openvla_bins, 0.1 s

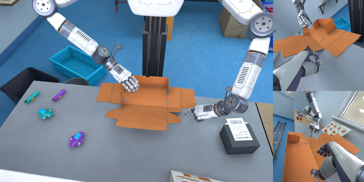R -24 -31 1051, 37 64 67, 66 32 -68, 58, tips 15 10 124, 21 83 125, 4 83 125, -13 84 121, -28 86 109. L 308 138 992, -1 61 79, 96 23 -16, 0, tips 33 -78 95, 29 -109 122, 5 -40 64, -10 -38 58, -22 -38 55. Base. Camera 1608, -1 -68 -74

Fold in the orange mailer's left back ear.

136 130 133 126 106 129 160 128 128 128 128 129 128 128 128 128 128 128 128 128 129 128 128 128 128 128 128 128 0 128 128 128 128 128 128 128 128 128 128 128 128 128 128 128 128 128 128
